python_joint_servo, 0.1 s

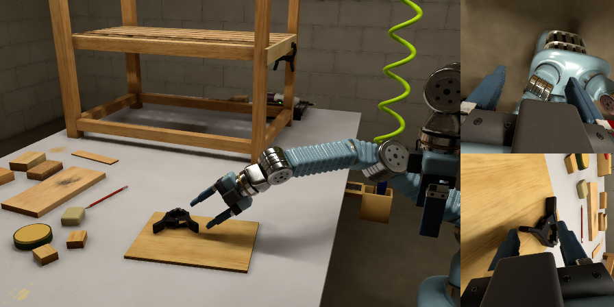R joints -17 55 27 52 -66 42 -42, 769 83 71, 76 25 -60, 62 -3 78, 60. L joints -11 -13 13 85 -17 115 18, 280 250 250, 0 0 -100, 0 -100 0, 94. Torso joints 246. Camera 391 988 623, 30 -88 -37, -95 -32 1
right.servo_j([-0.296, 0.967, 0.479, 0.912, -1.153, 0.732, -0.731])
right.gripper.move(0.060)
left.servo_j([-0.197, -0.230, 0.229, 1.480, -0.296, 2.013, 0.306])
left.gripper.move(0.094)
torso.move(0.246)

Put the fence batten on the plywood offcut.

right.servo_j([-0.296, 0.940, 0.491, 0.909, -1.127, 0.738, -0.695])
right.gripper.move(0.070)
